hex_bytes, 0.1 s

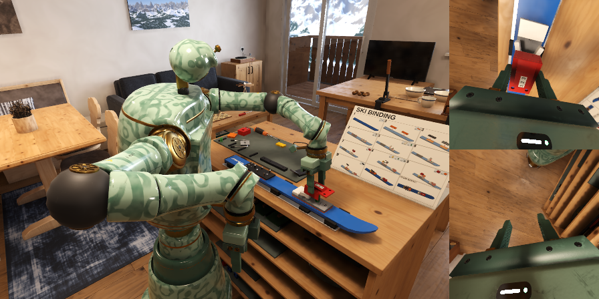R 15 524 478, 0 100 0, 29 0 96, 54. L 300 553 803, 7 99 -10, 79 0 61, 49. Base. Camera 653, -2 44 90, 100 4 0

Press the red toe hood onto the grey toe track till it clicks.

80080080080080080082A800800800800800800A4F800800800
